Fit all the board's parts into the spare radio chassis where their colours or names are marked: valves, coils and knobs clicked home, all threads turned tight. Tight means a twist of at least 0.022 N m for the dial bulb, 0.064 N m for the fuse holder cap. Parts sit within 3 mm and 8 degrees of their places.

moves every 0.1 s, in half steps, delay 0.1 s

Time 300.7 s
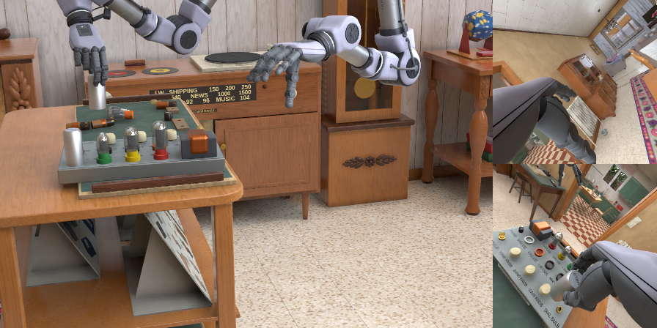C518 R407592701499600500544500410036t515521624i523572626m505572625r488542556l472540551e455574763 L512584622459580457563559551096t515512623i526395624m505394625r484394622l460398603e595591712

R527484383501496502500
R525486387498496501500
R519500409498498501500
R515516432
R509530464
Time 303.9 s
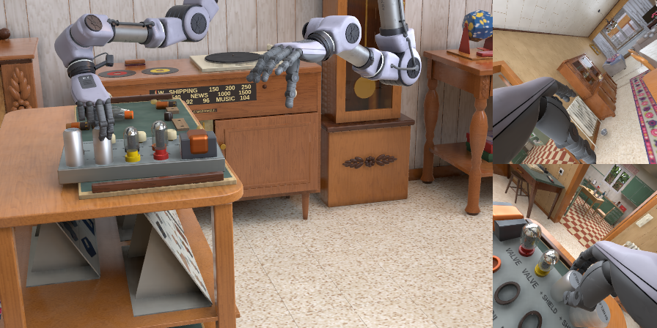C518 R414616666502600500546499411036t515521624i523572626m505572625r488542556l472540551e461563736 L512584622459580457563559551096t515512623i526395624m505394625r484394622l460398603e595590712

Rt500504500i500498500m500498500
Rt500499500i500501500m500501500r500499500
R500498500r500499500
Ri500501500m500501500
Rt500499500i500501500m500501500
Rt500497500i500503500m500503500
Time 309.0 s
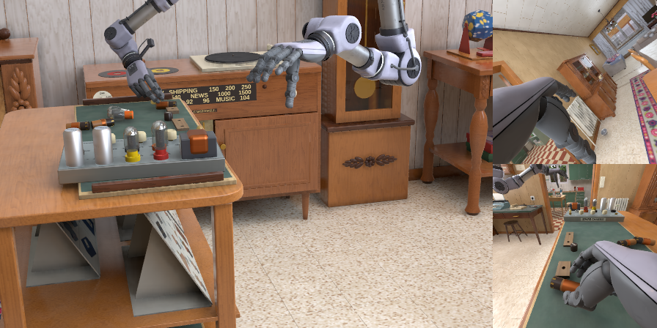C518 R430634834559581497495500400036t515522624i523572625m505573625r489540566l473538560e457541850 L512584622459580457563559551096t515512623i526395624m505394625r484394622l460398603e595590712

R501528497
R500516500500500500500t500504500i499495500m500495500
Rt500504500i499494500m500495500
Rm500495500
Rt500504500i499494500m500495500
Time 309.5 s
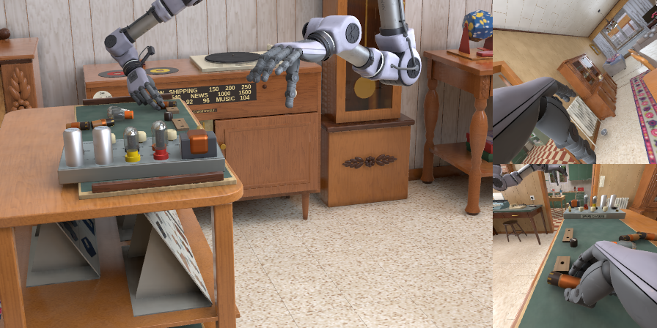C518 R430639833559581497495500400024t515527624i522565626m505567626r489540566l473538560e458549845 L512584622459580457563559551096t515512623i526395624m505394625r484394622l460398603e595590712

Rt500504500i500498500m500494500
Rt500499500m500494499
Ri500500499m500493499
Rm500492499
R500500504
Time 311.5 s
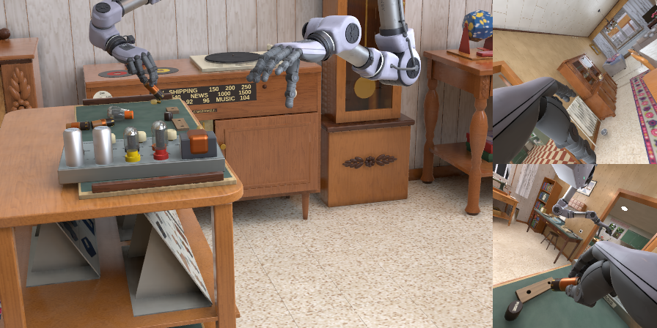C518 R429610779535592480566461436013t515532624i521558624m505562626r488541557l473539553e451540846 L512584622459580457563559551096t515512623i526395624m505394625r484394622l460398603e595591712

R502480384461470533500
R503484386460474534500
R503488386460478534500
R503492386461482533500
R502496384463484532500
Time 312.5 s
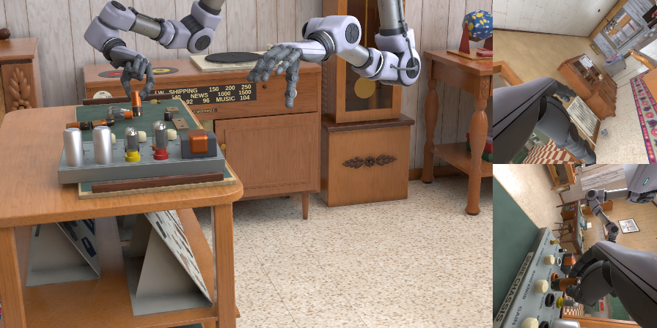C518 R428606713498572431598487484013t515532624i521558624m505562626r488542556l472539551e462580805 L512584622459580457563559551096t515512623i526395624m505394625r484394622l460398603e595591712

R502514396478504521500
R502522415482504516500
R502534438487504510500
R499538468491502505500
R500538488497502502500
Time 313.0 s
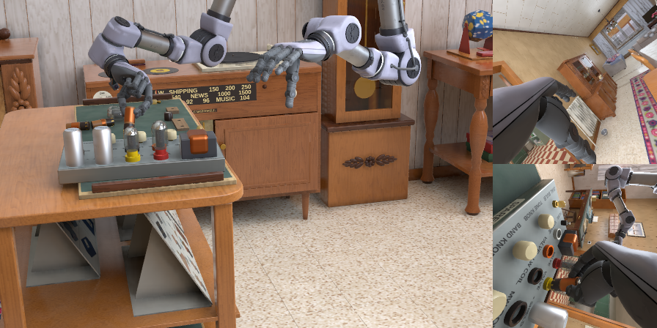C518 R428612690488558420599498484013t515532624i521558624m505562626r488542556l472539551e471586780 L512584622459580457563559551096t515512623i526395624m505394625r484394622l460398603e595590712

R499524498
Rt504534484i499486494m500477488r500501500l500501499
Rt504530487i499488495m500479489
Rt503526490i499490496m500481491
hold
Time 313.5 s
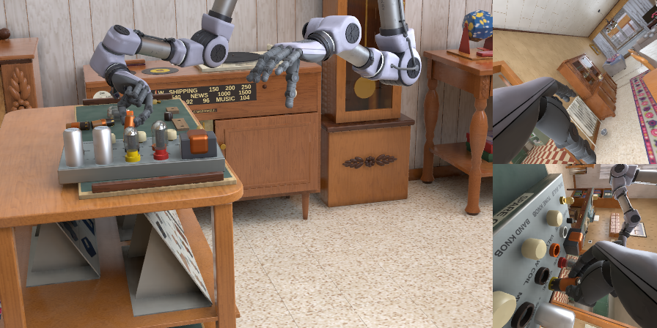C518 R428616689487558420598499483014t515532624i521558624m505562626r488543556l472540551e473587779 L512584622459580457563559551096t515512623i526395624m505394625r484394622l460398603e595590712

hold
R500488500506502499500
R502474499512508497500
R501458497520514495500
R502454496529518490500
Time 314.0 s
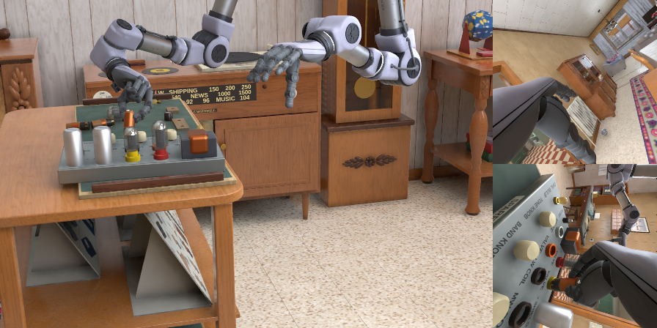C518 R428613689485562423598498480014t515531624i521558624m505562626r488543556l472540550e473587778 L512584622459580457563559551096t515512623i526395624m505394625r484394622l460398603e595590712

R503466493534524486500t503529488i499489496
R502490492537530487500
R503518493535532488500t503528489i499490496
R503536493527528491500t503531487i499488495m500480490
R502536496519520493500t503529488i499489496m500481491
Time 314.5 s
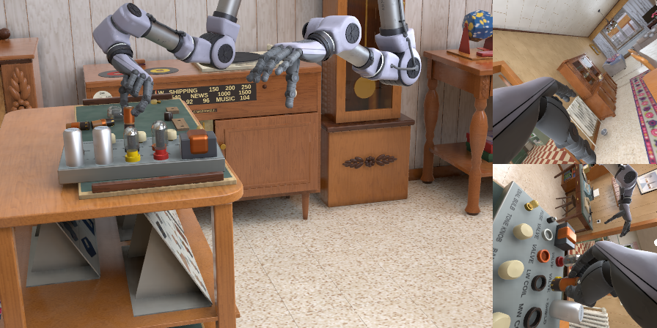C518 R428610689478585452589497454014t515531624i521558624m505562626r488543556l472540550e478587767 L512584622459580457563559551096t515512623i526395624m505394625r484394622l460398603e595590712

R502526499514514496500t504532485i499487495m500479489
R502512499t503531486i499488495
R502504499502502499500t503527489i499490496m500482491
hold
hold
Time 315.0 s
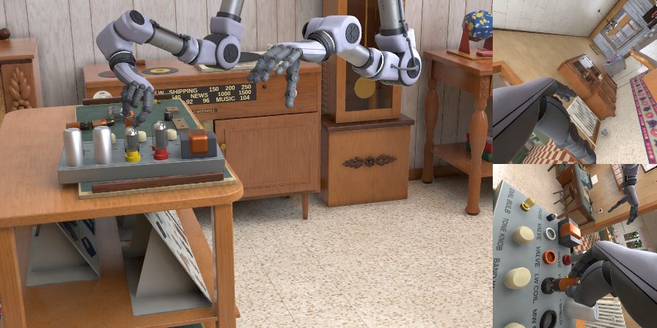C518 R429615688477589461585499447014t515531624i521558624m505562626r488543556l472540550e481587763 L512584622459580457563559551096t515512623i526395624m505394625r484394622l460398603e595590712

R497506499
R497512499
R498510501
R501504502501500502500
R500500500
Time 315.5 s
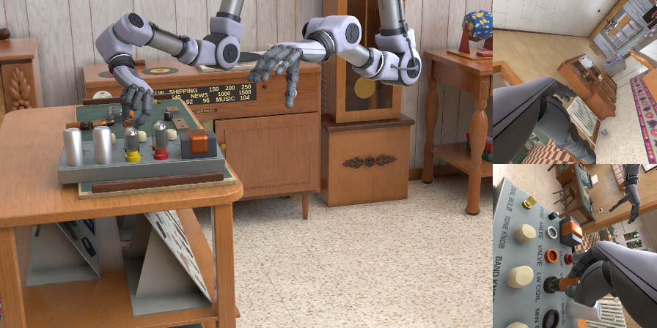C518 R428617688477589461584499447014t515531624i521558624m505562626r488543556l472540550e481587763 L512584622459580457563559551096t515512623i526395624m505394625r484394622l460398603e595590712

hold
hold
hold
R503502501
R503508501
R502514499
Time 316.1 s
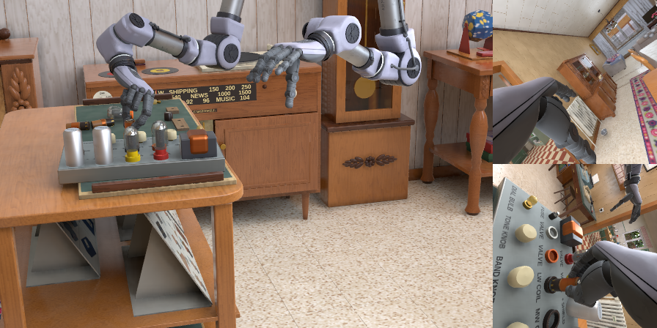C518 R429617688476589461585500447014t515531624i521558624m505562626r488543556l472540550e481587763 L512584622459580457563559551096t515512623i526395624m505394625r484394622l460398603e595590712

R500510500
R500504500
hold
hold
R500506500
R500512500
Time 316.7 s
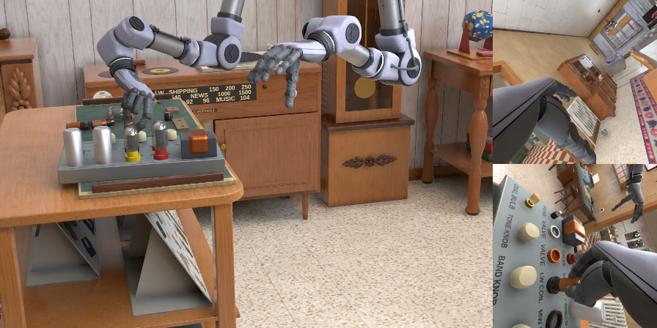C518 R429619688476589462585500447014t515531624i521558624m505562626r488543556l472540550e482587763 L512584622459580457563559551096t515512623i526395624m505394625r484394622l460398603e595590712

R501514502
R502514503
R503520505t503530487i499488495m500480490
R506524506t504534484i499487494m500478489
R506524506t505538481i499485493
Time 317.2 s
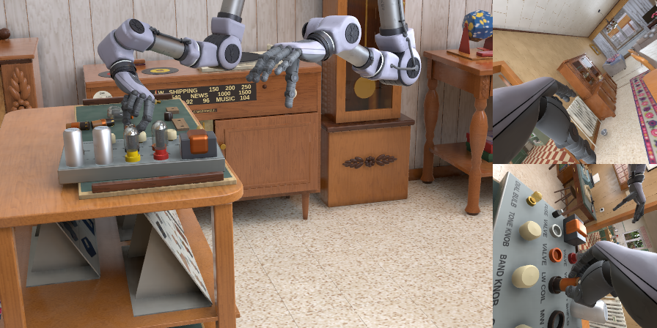C518 R429621689476589461584499447014t515531624i521557624m505562626r488543556l472540550e482587764 L512584622459580457563559551096t515512623i526395624m505394625r484394622l460398603e595590712

hold
hold
R505520504i499485494
R504514502
R503506501
R502500499
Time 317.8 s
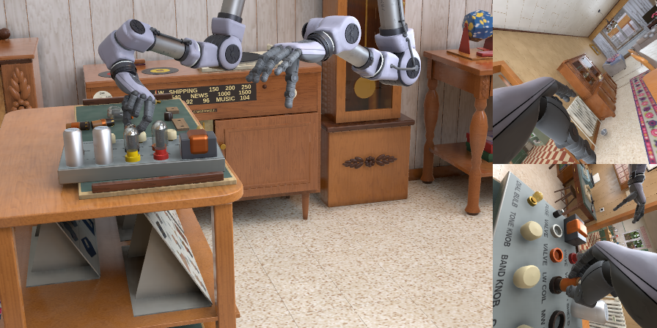C518 R429621689475589461584500446013t514531623i521557624m505562626r488543556l472540550e483587764 L512584622459580457563559551096t515512623i526395624m505394625r484394622l460398603e595590712

R499494498
R499494498
R499494498
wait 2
R499496498t502521493i499492497m500488495
R500498500t499500500i500499500m500499500
R500500500t500499500i500501500m500501500
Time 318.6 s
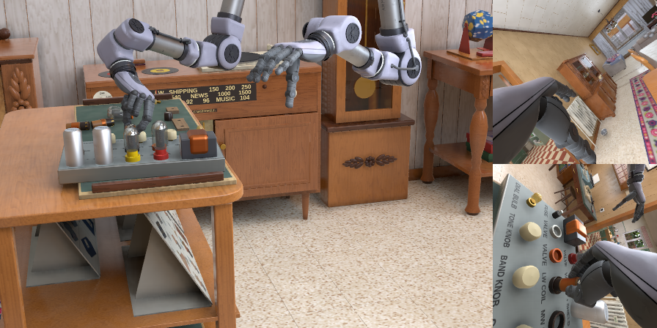C518 R429620689476589462585499447014t515531624i521557624m505562626r488543556l472540550e482587763 L512584622459580457563559551096t515512623i526395624m505394625r484394622l460398603e595591712

hold
Rt500500499i500501499m500501499
R500498500i500501500
R500486500t500496499i500505500m500505499
R500470500t500493500i501511501m500509499r500498505l500499504
R499456498t500492501i501513501r500497506
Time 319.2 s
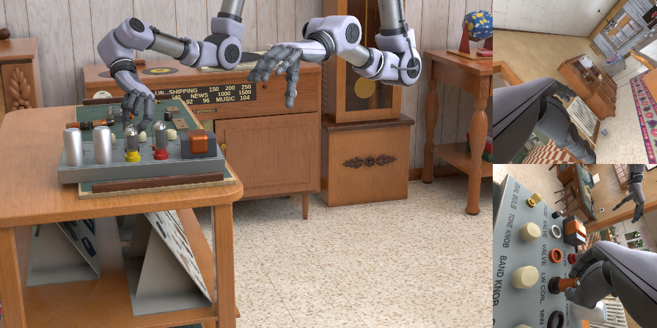C518 R429619689476589461585500447020t515528623i522561624m505565626r488543556l472540550e482587763 L512584622459580457563559551096t515512623i526395624m505394625r484394622l460398603e595590712

R500448500t500495501i501508501r500498508l500499504
R500454500t500498501l500499505
R498466501m500499500r500500504
R500484500m500499500l500499504
Rl500499502
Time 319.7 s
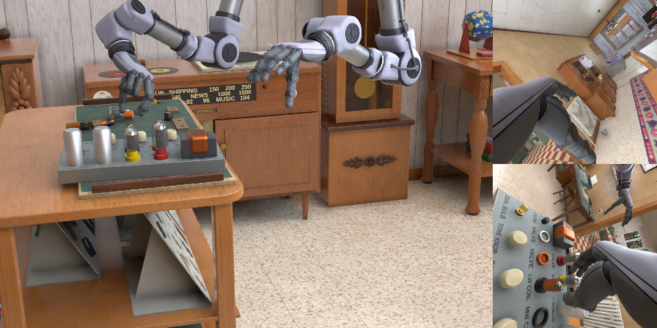C518 R429608689476589461584500447037t515520624i523572625m505573625r489540564l473539556e480586761 L512584622459580457563559551096t515512623i526395624m505394625r484394622l460398603e595590712

R500500500
hold
Ri500501500
Rt500497500i500505501m500496498
Rt500487501i501516502m500483487
Rt500476500i502523501m500472467
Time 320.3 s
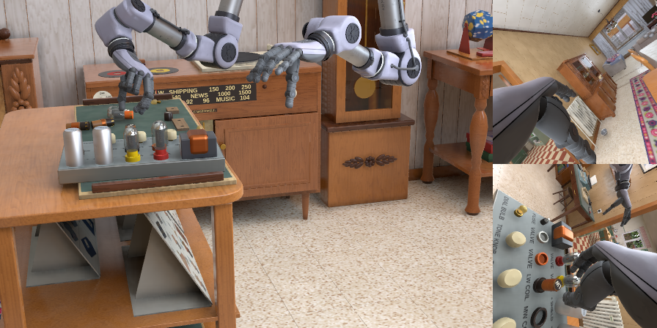C518 R429607689476589461585500447038t515519625i523575626m505570624r489540566l473538559e480586761 L512584622459580457563559551096t515512623i526395624m505394625r484394622l460398603e595590712

Rt501472499i503526499m500477458
Rt501479497i502518497m500489464
Rm500497484
Rm500499494
Rt500499500i500501500m500500497
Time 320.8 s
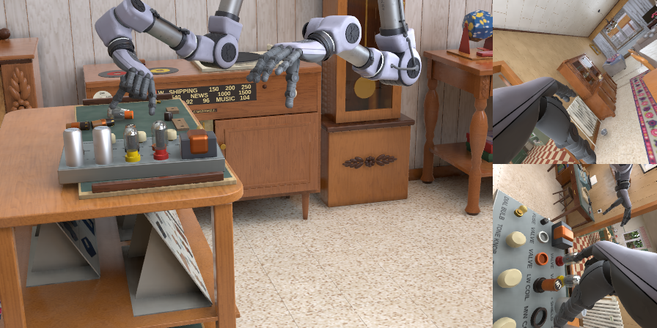C518 R429607689476589461585500447070t515489623i526604624m505543577r489540566l473538559e480586761 L512584622459580457563559551096t515512623i526395624m505394625r484394622l460398603e595590712

hold
hold
hold
R499502517503500493500t500506501i500495501
R497502537506500487500t500510501i499492501
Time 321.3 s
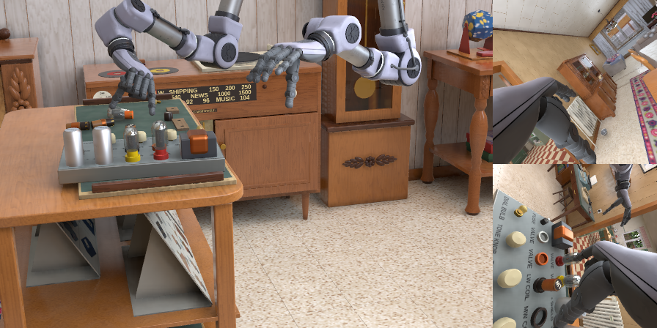C518 R429607689477589462585499447071t515488623i526605625m505544574r489540566l473538559e480586761 L512584622459580457563559551096t515512623i526395624m505394625r484394622l460398603e595590712

R494504562511502479500t500512501i499490501
R493508584513504471500t500511500i499490500
R491510604514506466500t500511500i499490500
R488510615517508462500t500511500i499489500
R487510618517510459500t499511500i499489500
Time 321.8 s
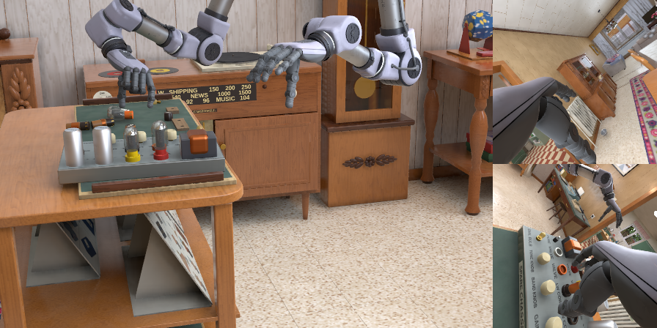C518 R428609711498596473580485442046t516505624i524589626m505544574r489540566l473538559e469585781 L512584622459580457563559551096t515512623i526395624m505394625r484394622l460398603e595590711

R489510617517514459500t500512500i499489500
R491512620517518459500t500511500i499489500
R491512620518520461500t500509500i499489500
R490512618520524464500t500507500i500494500
R489512617521526466500t500502500i500495500
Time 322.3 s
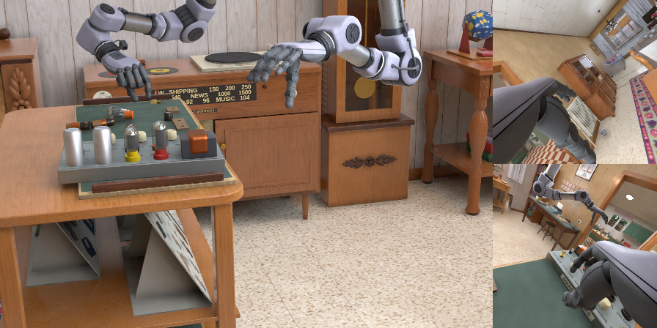C518 R427612744531594487561469427022t515521624i523572626m505544574r489540566l473538559e457573814 L512584622459580457563559551096t515512623i526395624m505394625r484394622l460398603e596590711

R490514618521528469500t500502500i500496500
R491514620520530471500t500499500i500498500
R493512624521532473500t500508499i499491498m500500499r500500499l500500499
R494512621523534477500t500501500i500499500m500499500r500500501l500500501
R492512617524534481500t500502500i500498500m500499500r500500501l500500501
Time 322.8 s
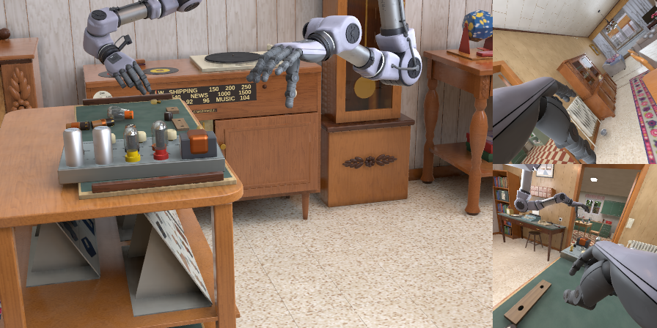C518 R425615777553584492528473408013t515526624i522564625m505544574r489540565l473538559e453553838 L512584622459580457563559551096t515512623i526395624m505394625r484394622l460398603e596590711

R493512619523534484500i501504501m500500501r500500501l500500501
R494512621524536485500m500501500
R495512622523536488500
R496512620524534493500
R495510618525532494500
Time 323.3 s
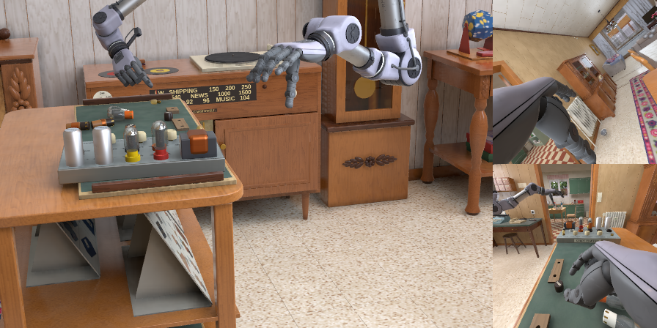C518 R424618807561578490496490401015t515526624i522567626m505544574r489540566l473538560e451531850 L512584622459580457563559551096t515512623i526395624m505394625r484394622l460398603e596590711

R496510620524532497500
R497510619523532500500
R497510619523530503500
R497512610522526505500
R499520590519522505500
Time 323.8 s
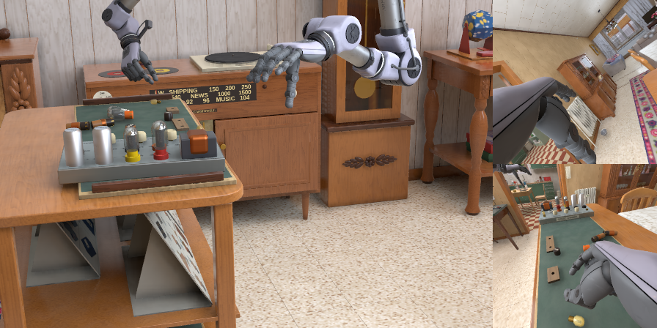C518 R423621843558580488463513408015t515526624i522567626m505544574r489540566l473538560e449521851 L512584622459580457563559551096t515512623i526395624m505394625r484394622l460398603e595590711

R499530564514516503500
R500538535507510500500
R501538513
R500524500
hold
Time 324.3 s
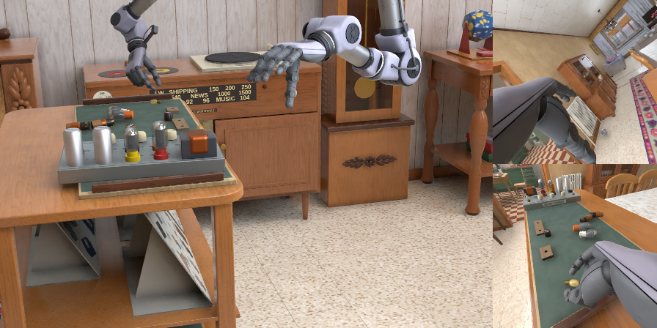C518 R423629855556582488453520414015t515526624i522567626m505544574r489540566l473538560e456531853 L512584622459580457563559551096t515512623i526395624m505394625r484394622l460398603e595590712

hold
hold
R497514490
R492530484500498500500
R492542484
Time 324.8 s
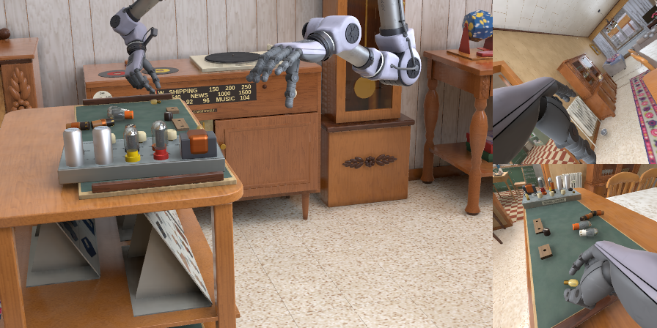C518 R422631854556582489453520414015t515526624i522567626m505544574r489540566l473538560e456534852 L512584622459580457563559551096t515512623i526395624m505394625r484394622l460398603e595590712

R495544491t500502500i500497500
R496538498t500505500i500494500
R499528498
R501514497t500504500i500494500
R500506500503498501500t500504500i500494500
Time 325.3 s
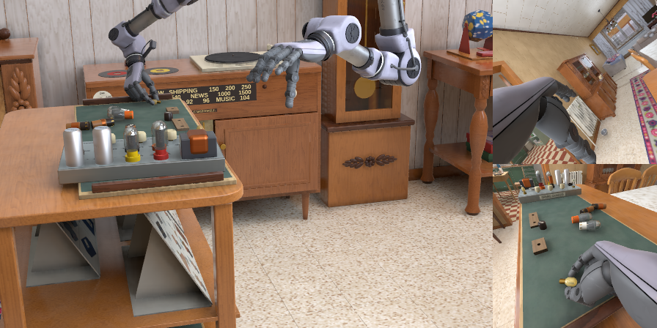C518 R421640852556582489454520414009t515529624i522563626m505544574r489540566l473538560e455549843 L512584622459580457563559551096t515512623i526395624m505394625r484394622l460398603e595590712

Rt500504500i500495500
Rt499500500i500497500
Rt500504499i499494498r500500499l500500499
Rt501508497i499490496m500500497r500500497l500500497
Rt502512497i499487495
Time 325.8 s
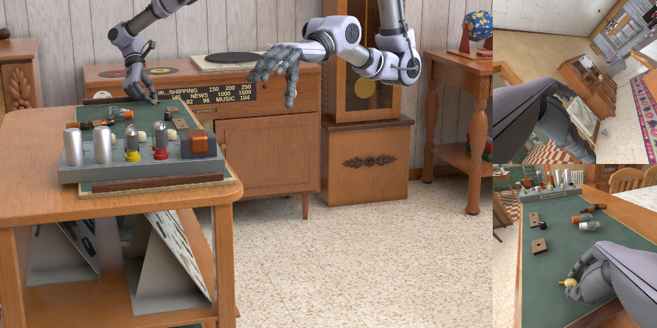C518 R421640851556582489454520413005t515531624i522559626m505544574r489540566l473538559e455548843 L512584622459580457563559551096t515512623i526395624m505394625r484394622l460398603e595590712

Rt501510497m500500497r500500497
R503502505t501511497i499487495m500500497r500500497l500500498
R503490505m500500497r500500497l500500498
R502476503m500500497r500500497l500500498
R501466502t503511497m500500497r500500497l500500498
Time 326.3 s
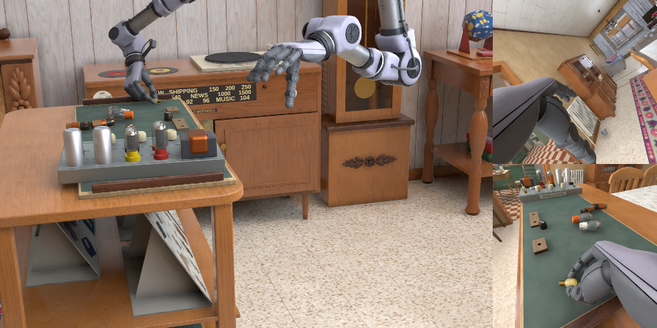C518 R421639852556582490454521414003t514533624i521558625m505544569r489540561l473538556e455547845 L512584622459580457563559551096t515512623i526395624m505394625r484394622l460398603e595591712

R499468498
R501480497m500500497r500501497l500501498
Rt503510498i499490497m500500497l500501498
Rt503506499i499493498
Rt503505499i499495499m500501500r500501500l500501499
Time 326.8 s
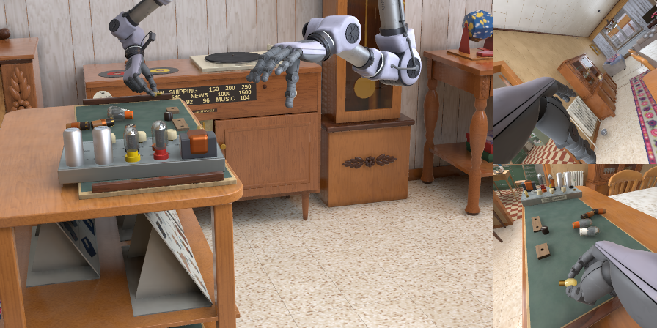C518 R421633852556582490454521414004t514532624i521558626m505544564r488541557l473538553e456538851 L512584622459580457563559551096t515512623i526395624m505394625r484394622l460398603e595590712

R499498498m500500501r500501501l500501500
R497496483497494502500m500500502r500500502l500500501
R495494465493488507500
R490490438489480513500
R486484415484472517500
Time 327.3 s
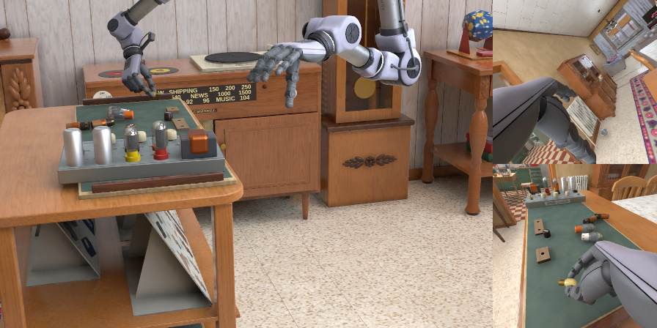C518 R420633847554584491459516410005t515532625i521558626m505544566r488541559l473539553e456536851 L512584622459580457563559551096t515512623i526395624m505394625r484394622l460398603e595590712

R482480398480466517500t501506498i499493497m500500501
R482480387476462519500t501508498i499492497
R480478383474462518500t501507498i499494497
R479478381474462518500t501508498i499493498m500500499
R480480379473462521500t502509497i499492497m500500498r500501499l500501499
